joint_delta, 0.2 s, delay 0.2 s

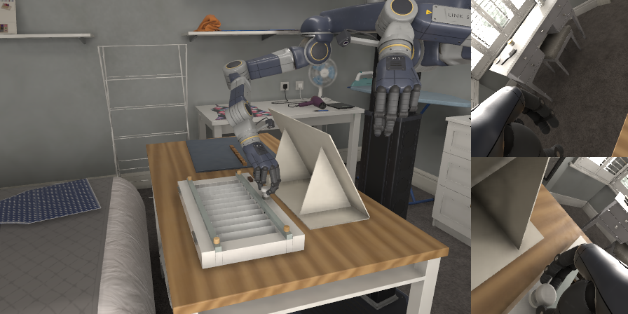R joints 21 73 -105 76 -72 46 125, 446 33 77, 0 -1 -100, -13 99 -1, 26, tips 12 25 124, 24 66 125, 6 66 125, -10 43 56, -22 42 51. L joints 85 97 -74 122 68 -94 80, 398 379 327, 0 0 -100, -70 -71 0, 21, tips 14 -29 124, 24 -65 126, 6 -65 125, -10 -40 66, -21 -39 60. Torso joints 637. Base. Camera 966 837 490, -44 -84 -31, -88 47 -2

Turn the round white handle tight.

R397484568326591740151507t501497500i500503500m500504500r500500502l500499501 L501500500500500500500501t500500500i500500500m500500500r500500499l500500500 B500500500
